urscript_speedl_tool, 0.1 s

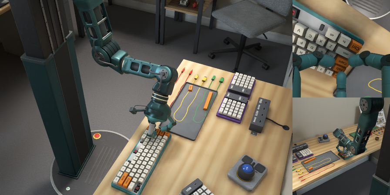R 40 942 805, 0 100 0, 45 0 89, 28, tips 0 -22 136, 19 11 137, -19 11 136. Base. Camera 1784, 0 69 73, 100 0 0

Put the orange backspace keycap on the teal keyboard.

speedl(in_tool([-0.015, 0.173, -0.050, 0.00, -0.02, -0.17]), a=5)
rq_move(207)
set_thumb([0.000, 0.000, 0.000])
set_index([0.000, 0.000, 0.000])
set_middle([0.000, 0.000, 0.000])
set_base([0.000, 0.000, 0.00])
